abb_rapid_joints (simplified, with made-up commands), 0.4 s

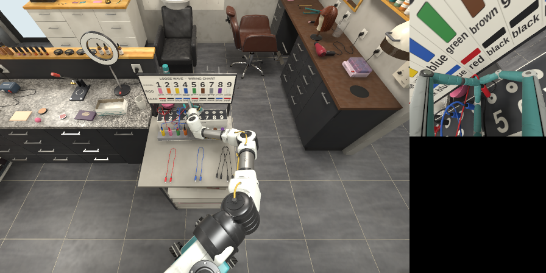R joints 54 56 -83 74 -5 -50 -93, 771 -590 1051, 74 -53 -41, -51 -5 -86, 0, tips 0 0 166, 7 6 167, -7 4 166. Torso joints 534. Base. Head -42 57. Camera 27 -58 2044, 40 -35 -85, -66 -75 0
MoveAbsJ [54.2,56.4,-83.1,73.8,-4.6,-49.6,-93.2], v10, fine, tool0;
g_MoveTo 0.0;
Set_thumb [0.0,0.3,166.3];
Set_index [7.5,5.8,166.8];
Set_middle [-7.0,3.7,166.1];
Set_torso [533.6];
Set_base [0.0,0.0,0.0];
Set_head [-41.5,57.5];

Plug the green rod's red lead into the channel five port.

MoveAbsJ [53.7,56.1,-83.1,73.3,-5.1,-49.4,-92.6], v10, fine, tool0;
g_MoveTo 0.2;
Set_thumb [0.0,9.3,161.0];
Set_index [-3.6,-2.2,160.4];
Set_middle [3.1,-2.1,160.7];
Set_base [0.0,-0.1,0.0];
Set_head [-41.4,57.5];
